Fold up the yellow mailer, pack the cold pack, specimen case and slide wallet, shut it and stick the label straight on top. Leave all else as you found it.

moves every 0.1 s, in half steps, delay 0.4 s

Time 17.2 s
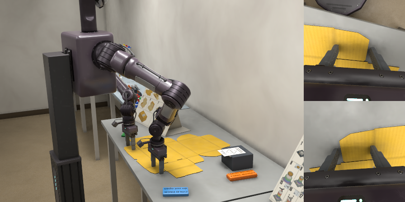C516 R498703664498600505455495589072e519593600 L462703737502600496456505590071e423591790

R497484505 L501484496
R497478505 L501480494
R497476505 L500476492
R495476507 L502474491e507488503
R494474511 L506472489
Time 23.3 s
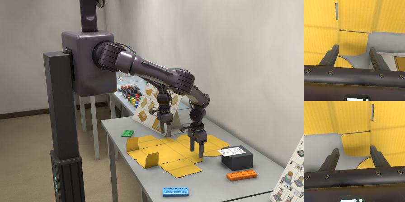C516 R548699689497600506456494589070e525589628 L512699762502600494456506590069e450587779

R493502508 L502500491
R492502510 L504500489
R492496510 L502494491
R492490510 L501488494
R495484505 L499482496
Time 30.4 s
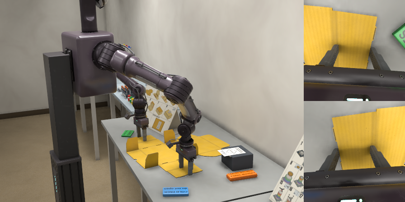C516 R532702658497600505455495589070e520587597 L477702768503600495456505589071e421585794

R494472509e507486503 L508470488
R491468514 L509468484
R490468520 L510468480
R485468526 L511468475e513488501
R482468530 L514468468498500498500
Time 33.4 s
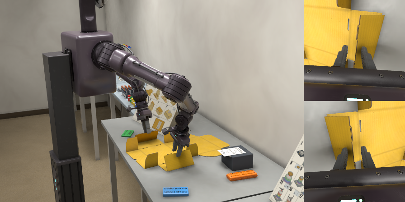C516 R523687676488596525457472586042e520584593 L486686750513596475457528586045e418581795

R496528503482500492531 L501528494518500508527e553514479
R495526505487500495500 L502526491513500505500
R495512505 L501512494
R496502501500500498500
hold
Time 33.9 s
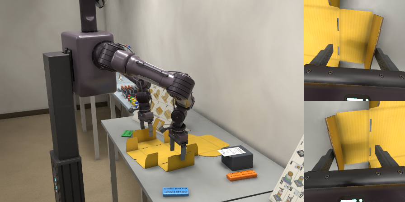C516 R523691675496600508455491589106e524586605 L486691751504600492455509589108e429584792

hold
L498500498
hold
R500500498 L498502500
R500500498 L498502500
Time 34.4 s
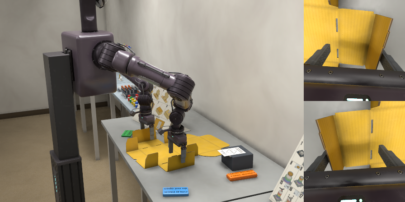C516 R523693676498600505455494589109e524587607 L486693750503600495455506589108e431585790

hold
hold
R495526505 L503524493
R494550509 L505548487
R495546507 L502546489498500500500
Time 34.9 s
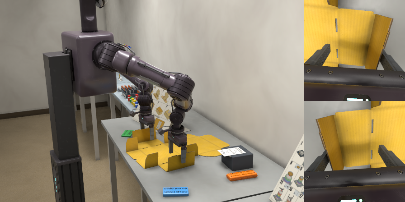C516 R523693676497600505455494589109e524587607 L486693750503600495455506589108e431585790

R498526502 L502526498
R498514500 L498514498
R496508499 L497506496
R493502506 L502502491
R488500513 L507500484
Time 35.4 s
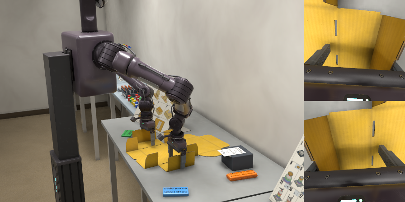C516 R523702678497600505455494589109e522592611 L487702748503600494455507589108e434590787

R491496514 L507496484
R495490507 L503490493
R495482505 L503482493
R495476505502500502500 L502476491
R493472508 L502472489
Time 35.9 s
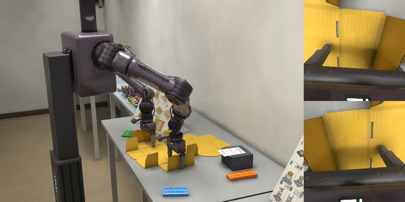C516 R522703679498600504455495589109e522593613 L488703747502600495455506589108e435591786

R494468511 L504470489e509484504
R493464514 L507466486
R492462518 L508462482
R487462523e509486514 L510460478
R483460528 L513460473
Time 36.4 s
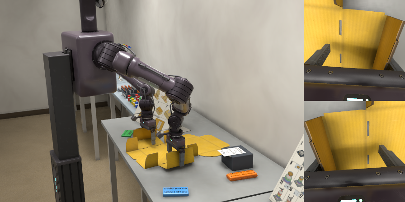C516 R521696680497600505455495589109e523591611 L488696746502600495455506589108e435588787

R482462532 L516464468
R483472528 L514472470
R498496500 L500496498
R514514470 L485514528
R520502457 L476502540
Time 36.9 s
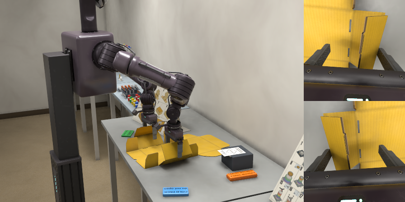C516 R518687686498600504455495589109e525588614 L491687740502600495455506589108e438586787

R516478462 L477478536
R510478478 L486478521
R502492491
hold
L500500500
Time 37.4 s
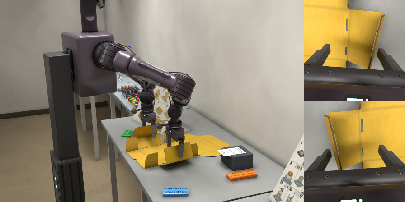C516 R522686679497600505455494589109e524586608 L488686746503600494455507589108e432584791

hold
hold
hold
R495498497 L498496498
hold
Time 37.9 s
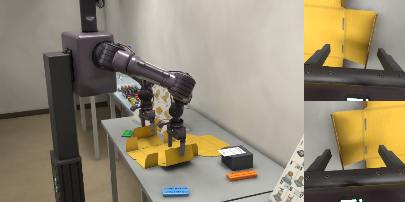C516 R522686678497600505455494589109e524585607 L487685748503600494455507589108e431583791

hold
R500498500
hold
R495478505 L501480494
R484440513e512476508 L506444480e515478501
R470430511500486500491 L514432468502512500496
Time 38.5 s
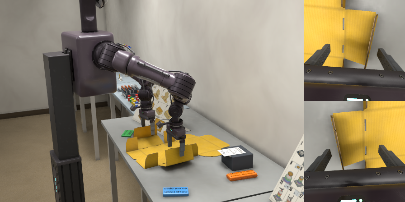C516 R522685678497600505455494589109e524585607 L487685747503600494455507589108e431583791

R454454495500462498500 L518450457502532498500
R441484482500444498468 L521474446501546496493
R433498473500436498500 L526490441501554494500
R430504470500434498460 L528498439501560494500
R428504470499434496460e501500504 L526500439501560494500e551496471
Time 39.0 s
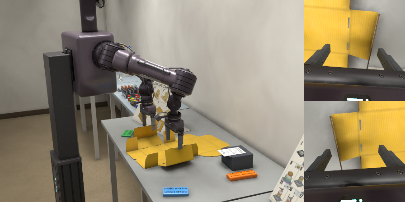C516 R518674680497600505448494585109e526581607 L490675743503600494462506592108e436579791

R428504470497432496460e502500510 L525500442501560494496e551494471
R428504470498432498463e502504512 L525502444500560492500e546498468
R431508472500434498460 L520516451501560494500e539504469
R436516477499434496470 L515532462501560494500e531508471
R445532483499434496475 L508546472501560494496e523512475
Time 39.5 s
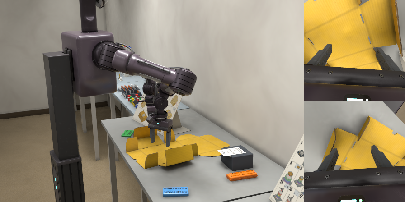C516 R499674673497600503408497540061e526581607 L497673727505600493515506599097e449578783

R457552491498434498500 L506556478498560492500e519514475
R472568496498446498500 L504560481498560492497
R483582497500466498500 L504560481500560492500
R489570496502482500500 L503546485501546494500
R495534497 L500520492502522498500
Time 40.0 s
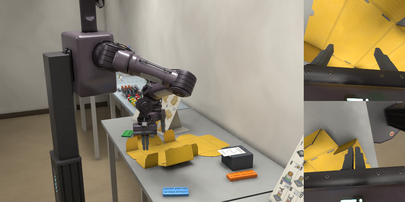C516 R482682667499600500404499471000e525586612 L502683715506599489571503571093e457581776

hold
hold
hold
hold
hold
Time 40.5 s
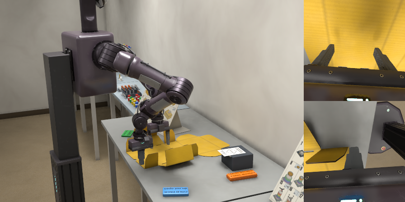C516 R480696666500600500411500455000e523592614 L503693712506599488590500544090e460584771

R498498502 L500498500
hold
hold
hold
R500500502 L496528501
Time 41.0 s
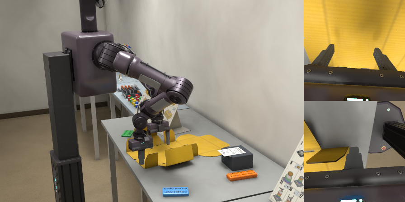C516 R480695667500600500411500455000e523592614 L503692712506599488590500545090e460584771

R503500504 L496554501498500498500
R505500505 L496550501
R505498505 L498532500
R505498503 L498522500
R505498503 L496516501
R507494503 L498514500
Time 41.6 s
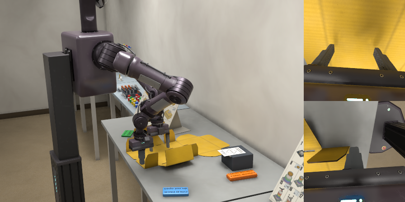C516 R481696667500600500411500455000e523592614 L503700712506599487590500544090e460588769

R509490504
R511484506
R514482507
R516480509500502498500
R517478511 L496514501
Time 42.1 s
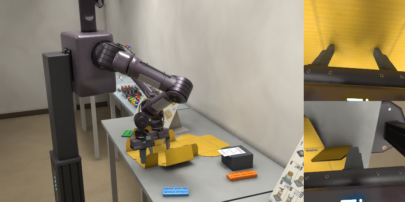C516 R482695668500600500411500455000e523591614 L503703712506599487590500544089e460590767

R519478512
R523478513e509480506
R530476516
R532478518
R537482519
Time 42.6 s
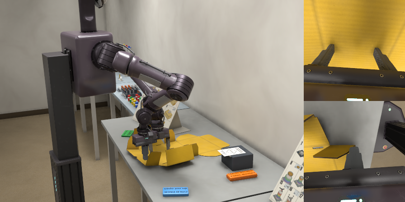C516 R485690670500600499410500456000e525588615 L503703712507599487589500545089e460590767

R539486520
R541490522
R541496522
R541504520
R539508518
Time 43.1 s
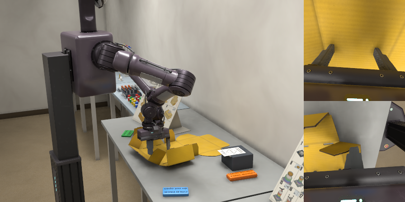C516 R493684674500600499410499456000e527583616 L503703712507599487589500545089e460590767

R534512517
R530516514
R518520506
R509516502
R509482504e505486505
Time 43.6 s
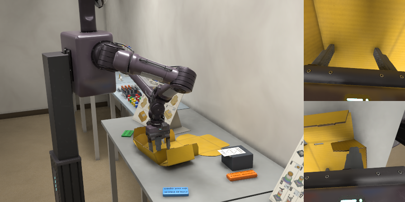C516 R503683679500600500410500456000e528582617 L503703712507599487589500545089e460590767

R521448514e511466506
R549446530500500500500
R571472538
R585492545
R592502548
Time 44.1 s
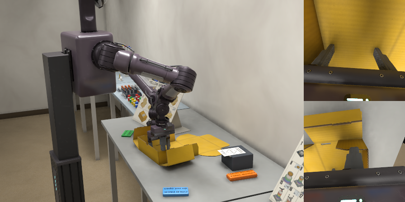C516 R508681681500600500410500456000e529578619 L503703712507599487589500545089e460590767

R594504548
R594504548
R592504548e494494569
R590508547 Le507502492
R575526537
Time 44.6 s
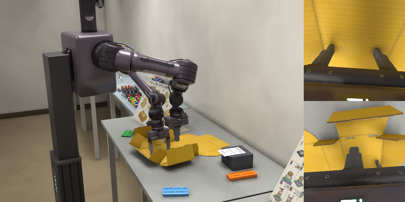C516 R530677693500600499410500456000e530576628 L503703712507599487589500545089e460590768

R552552524
R528578508
R510588500
R494560493
R486520491
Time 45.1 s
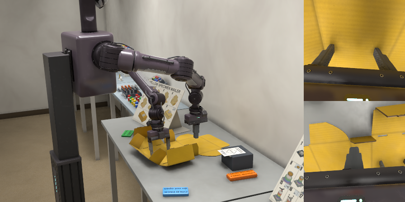C516 R553681704500600500410500456000e526578646 L503703712507599487589500545089e460589767

R488496490
R486490491
R484484491
R481482490
R479480488
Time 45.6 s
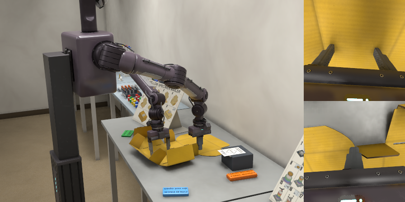C516 R555695705501600500410501456000e522585650 L503703712507599487589500545089e460589767

R479480488
R475480487
R472478485
R468478484
R465480481500500500500
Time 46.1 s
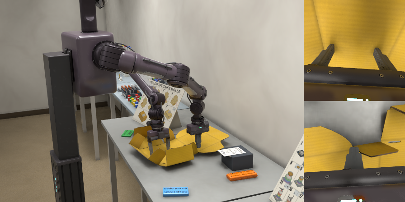C516 R552691703501600500410501456000e525582644 L503703712506599487590500544089e460589767

R463482479504500491500
R461486480510500480500e511488445
R459490478513500473500
R457494478515500472500
R459500478515500472500
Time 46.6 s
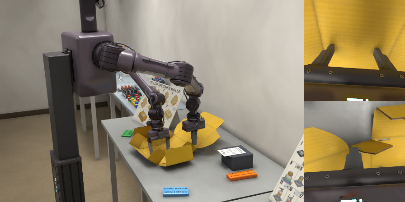C516 R546685700503600501410504456000e528579634 L503703712506599487590500544089e460589767

R461506480513500475500
R463508481512498477500
R468512484510500480500
R473520487507500486500
R479526488 L496506503500498500496
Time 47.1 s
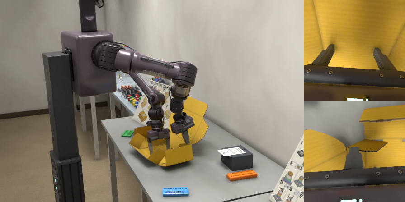C516 R537682695530594514415533458000e529579620 L503703712506599487590500544089e460589767

R488524492500500500500 L491470506502498502500
L484426512505500503491
L485400515507500503500
L479402519507500505495
L461420527507500505500e487450535
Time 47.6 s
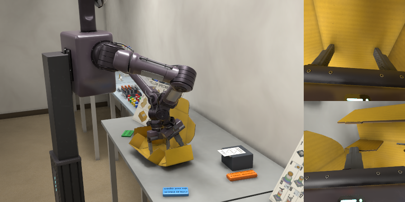C516 R530684692542588521421547461000e528581617 L502701712506599488590500544087e460588768

L441442539507500505495
L422462549507500503500
L415476553507500503495
L422496557507500505500
L439514558507500505500
